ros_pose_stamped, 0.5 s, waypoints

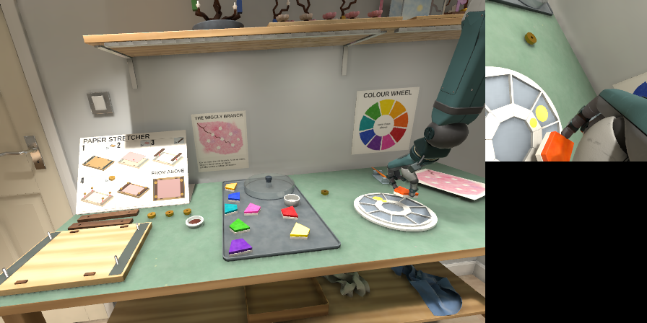R 456 -343 75, -10 -24 -96, 93 -36 0, 26, tips 15 18 124, 15 74 125, 6 44 66. Base. Camera 212 423 406, 79 -53 -31, -57 -82 -6
pose: {position: {x: 0.4563, y: -0.3429, z: 0.0751}, orientation: {x: 0.818, y: 0.559, z: -0.111, w: 0.073}}
gripper: {position: 0.0264}
thumb: {thumb_x: 0.0146, thumb_y: 0.0176, thumb_z: 0.1245}
index: {index_x: 0.0152, index_y: 0.0742, index_z: 0.1254}
middle: {middle_x: 0.0062, middle_y: 0.0438, middle_z: 0.0665}
base: {forward: 0.0000, left: 0.0000, turn_left: 0.000}

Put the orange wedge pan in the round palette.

pose: {position: {x: 0.4453, y: -0.3728, z: 0.0538}, orientation: {x: 0.830, y: 0.540, z: -0.113, w: 0.075}}
gripper: {position: 0.0118}
thumb: {thumb_x: 0.0152, thumb_y: 0.0234, thumb_z: 0.1233}
index: {index_x: 0.0154, index_y: 0.0688, index_z: 0.1246}
middle: {middle_x: 0.0062, middle_y: 0.0438, middle_z: 0.0664}
base: {forward: -0.0001, left: 0.0000, turn_left: 0.000}
